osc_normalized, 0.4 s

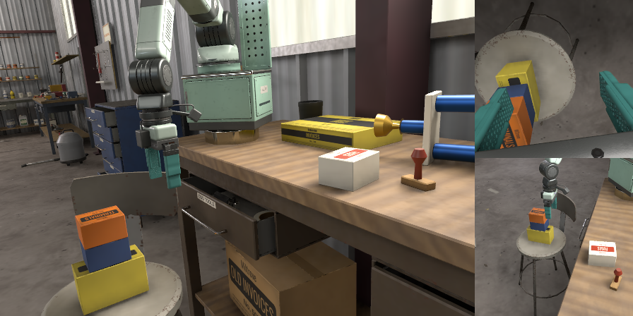R 520 51 900, 0 0 -100, 55 83 0, 94. Camera 1166 509 1122, -89 -38 -24, -37 92 -8

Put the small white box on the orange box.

[-0.121, 0.549, 0.178, -0.004, -0.005, 0.034, -1.00]
